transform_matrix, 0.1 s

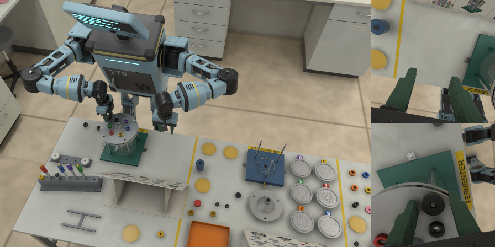R 297 -63 212, 0 1 -100, -100 2 0, 42. L 389 283 314, 0 0 -100, 0 -100 0, 45. Base. Camera 1203 547 1539, -58 -12 -81, -21 98 0
right matrix: -0.020 -1.000 0.002 0.297 -1.000 0.020 0.010 -0.063 -0.010 -0.001 -1.000 0.212; gripper: 0.042
left matrix: 1.000 0.005 0.005 0.389 0.005 -1.000 -0.001 0.283 0.005 0.001 -1.000 0.314; gripper: 0.045
base: 0.000 0.000 0.000

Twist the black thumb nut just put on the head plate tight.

right matrix: -0.023 -1.000 0.001 0.297 -1.000 0.023 0.010 -0.063 -0.010 -0.001 -1.000 0.212
